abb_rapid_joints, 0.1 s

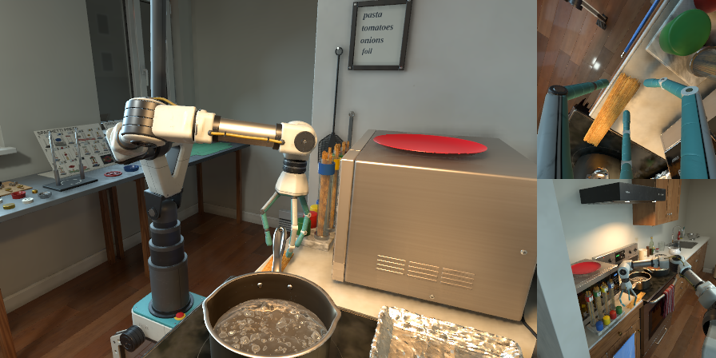R joints 120 36 -119 71 -71 88 -155, 640 -236 954, -4 -10 -99, 100 7 -5, 74, tips 0 -44 199, 37 22 200, -38 22 199. Torso joints 276. Base. Camera 949 -994 1384, -41 86 -29, 90 44 2
MoveAbsJ [119.8,36.1,-119.5,71.5,-71.1,87.8,-154.8], vmax, fine, tool0;
g_MoveTo 74.3;
Set_thumb [0.0,-43.9,199.5];
Set_index [37.4,21.7,199.6];
Set_middle [-37.6,21.9,199.4];
Set_torso [276.0];
Set_base [0.0,0.0,0.0];

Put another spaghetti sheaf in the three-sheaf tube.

MoveAbsJ [119.2,37.0,-119.6,73.3,-71.8,86.8,-154.0], vmax, fine, tool0;
Set_thumb [0.0,-43.3,198.8];
Set_index [37.7,22.0,199.9];
Set_middle [-37.2,22.0,199.4];
Set_base [-0.1,-0.1,0.0];
